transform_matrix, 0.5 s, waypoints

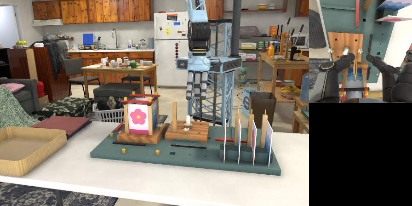R 655 368 250, 6 3 -100, 88 47 7, 32, tips 0 -28 176, 30 124 157, 0 26 178, -30 118 163. Base. Camera 1642 988 542, -71 -64 -27, -66 75 -3
matrix: -0.470 0.880 0.064 0.655 0.883 0.469 0.026 0.368 -0.007 0.069 -0.998 0.250; gripper: 0.032; thumb: 0.000 -0.028 0.176; index: 0.030 0.124 0.157; middle: 0.000 0.026 0.178; ring: -0.030 0.118 0.163
base: 0.000 0.000 0.000

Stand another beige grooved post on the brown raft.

matrix: -0.470 0.882 0.046 0.595 0.883 0.469 0.022 0.535 -0.002 0.051 -0.999 0.243; thumb: 0.000 -0.029 0.176; ring: -0.030 0.122 0.159
